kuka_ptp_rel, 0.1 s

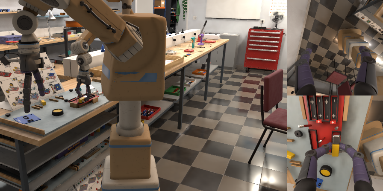R joints 93 60 -127 127 -64 -27 3, 271 -392 63, 10 -12 -99, -85 50 -15, 12, tips 0 -13 145, 0 16 146. L joints 141 46 -124 129 -74 29 -104, 304 310 300, 0 0 -100, 0 -100 0, 126, tips 0 75 146, 0 -74 147. Torso joints 610. Base. Camera 21 1134 588, -7 -95 -32, -100 6 2

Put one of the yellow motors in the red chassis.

R: PTP_REL {A1 0.11, A2 0.14, A3 0.32, A4 -0.97, A5 0.31, A6 1.81, A7 -1.15}
R: GRIP(0.0)
